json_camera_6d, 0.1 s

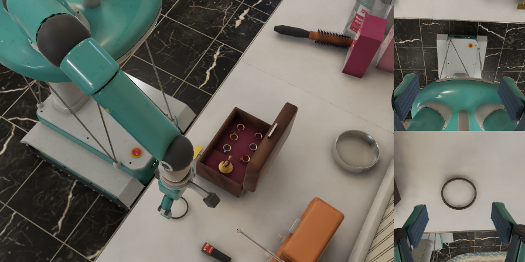R -47 160 1093, -2 51 86, -53 73 -44, 80. L 52 -349 1006, -3 50 86, -52 73 -44, 96. Camera 1091, 3 -51 -86
{"right": {"position": [-0.047, 0.160, 1.093], "rotation": [0.849, 0.464, -0.252, -0.528, 0.725, -0.442], "gripper": 0.080}, "left": {"position": [0.052, -0.349, 1.006], "rotation": [0.856, 0.459, -0.240, -0.517, 0.731, -0.445], "gripper": 0.096}}

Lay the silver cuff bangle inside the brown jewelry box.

{"right": {"position": [-0.049, 0.170, 1.113], "rotation": [0.849, 0.471, -0.241, -0.528, 0.724, -0.443], "gripper": 0.074}, "left": {"position": [0.052, -0.349, 1.006], "rotation": [0.856, 0.458, -0.240, -0.517, 0.731, -0.445], "gripper": 0.096}}
